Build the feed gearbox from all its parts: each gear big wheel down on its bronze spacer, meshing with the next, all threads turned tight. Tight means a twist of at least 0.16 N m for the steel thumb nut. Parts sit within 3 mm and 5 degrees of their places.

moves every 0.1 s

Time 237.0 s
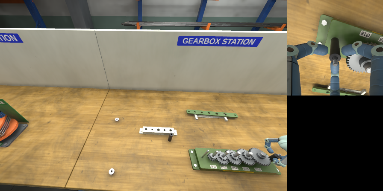C542 R655637297500600500404500527029t500477632i520511632m480511632e594524261

Rt500499500
hold
Ri500500501
R500496500
R500491500
R500482500
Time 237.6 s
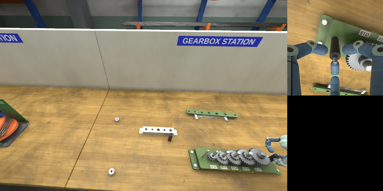C542 R655635297500600500404500527031t500476632i521512633m480511632e593524260

R500472500
R497468501
R492471502
R481479505500501500500
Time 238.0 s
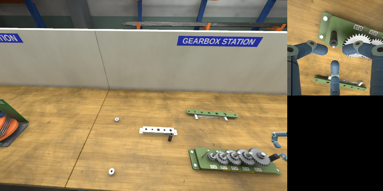C542 R653623298500600500404500527031t500476632i520512633m480511632e588520257

R466488509500503500500
R454496513500504500500
R449501514500504500500
R449505514500504500500
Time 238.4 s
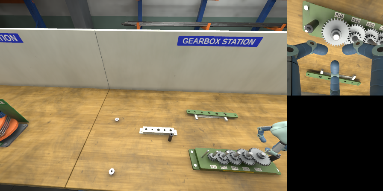C542 R635620303501600500405501531031t500476632i520512633m480511632e577515254

R450506514500504501500
R449507514500504501500
R448507514500504501500
R448507514500504501500
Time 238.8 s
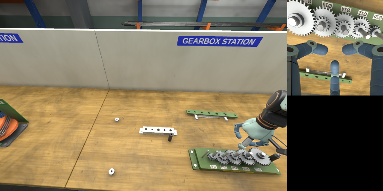C542 R613623309501600500407501537031t500476632i520512633m480511632e568512252

R449507514500503501500
R449507514500504501500
R449507514500504500500
R448507514500504500500
